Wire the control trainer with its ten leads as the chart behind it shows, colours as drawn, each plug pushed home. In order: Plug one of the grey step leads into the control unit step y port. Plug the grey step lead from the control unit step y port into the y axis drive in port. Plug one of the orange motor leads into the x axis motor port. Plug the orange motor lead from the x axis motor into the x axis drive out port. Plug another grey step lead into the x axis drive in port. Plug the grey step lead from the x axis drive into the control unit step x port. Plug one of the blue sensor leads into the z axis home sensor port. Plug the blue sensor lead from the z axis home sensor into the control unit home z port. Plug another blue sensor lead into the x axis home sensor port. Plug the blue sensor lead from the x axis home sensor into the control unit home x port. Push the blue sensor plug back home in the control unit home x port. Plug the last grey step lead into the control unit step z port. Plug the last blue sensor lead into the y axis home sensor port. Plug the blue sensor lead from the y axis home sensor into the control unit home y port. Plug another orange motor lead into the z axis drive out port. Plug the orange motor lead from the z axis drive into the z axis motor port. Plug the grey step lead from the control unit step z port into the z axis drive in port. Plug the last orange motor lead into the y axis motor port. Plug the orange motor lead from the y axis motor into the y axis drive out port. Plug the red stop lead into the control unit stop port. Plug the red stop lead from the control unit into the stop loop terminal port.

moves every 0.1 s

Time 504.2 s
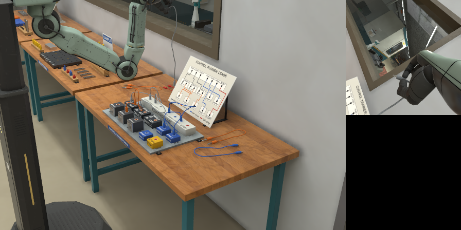C526 R498614786556573540519442579000t524546628i524570631m508554576r486552567e447672731

R474499541499490500500
R473500540499491500500
R471500539499491501500t501508496i501493497
R470500538500490501500t501507496i501494497
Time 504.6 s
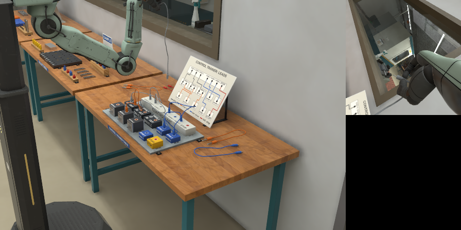C526 R485614804549574546508443582000t524546628i524570631m508554576r486552567e443671744

R469500537500490501500
R467500536499491501500
R466499534499491500500
R465499533499490500500
